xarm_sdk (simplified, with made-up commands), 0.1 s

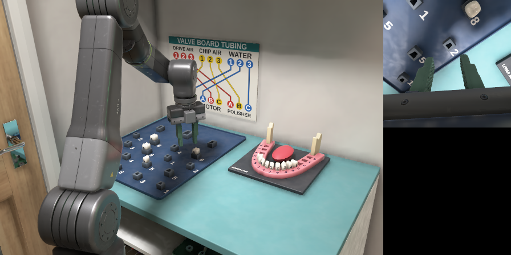R 555 117 106, 0 -1 -100, 82 -57 1, 38. Base. Camera -256 -512 595, 73 55 -40, 59 -81 -4
arm.set_servo_cartesian([554.6, 117.2, 106.4, 179.6, 0.2, 55.6])
arm.set_gripper_position(291)
base.move(0.0, 0.0, 0.0)

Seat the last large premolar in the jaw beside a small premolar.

arm.set_servo_cartesian([527.3, 173.2, 99.6, 180.1, 0.3, 69.6])
base.move(0.1, 0.0, 0.0)
